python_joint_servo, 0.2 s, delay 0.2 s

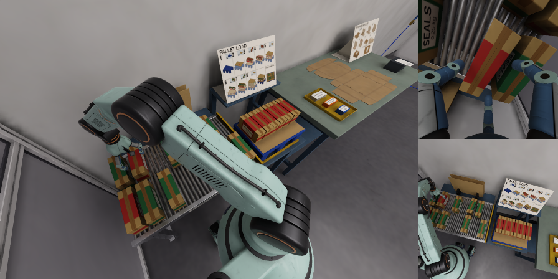R joints -32 49 73 -4 54 -53, 519 328 122, 0 0 -100, 6 100 0, 95, tips 0 -56 147, 48 28 147, -48 28 147. Torso joints 306. Base. Head -31 55. Camera 31 172 748, 49 -30 -82, -52 -85 0
arm.servo_j([-0.554, 0.850, 1.268, -0.062, 0.939, -0.920])
arm.gripper.move(0.095)
arm.move_thumb(0.000, -0.056, 0.147)
arm.move_index(0.048, 0.028, 0.147)
arm.move_middle(-0.048, 0.028, 0.147)
torso.move(0.306)
base.move(0.000, 0.000, 0.000)
head.move(-0.546, 0.959)

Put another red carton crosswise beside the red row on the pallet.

arm.servo_j([-0.552, 0.918, 1.268, -0.061, 0.863, -0.929])
arm.gripper.move(0.082)
arm.move_thumb(0.000, -0.048, 0.147)
arm.move_index(0.040, 0.023, 0.147)
arm.move_middle(-0.040, 0.023, 0.147)
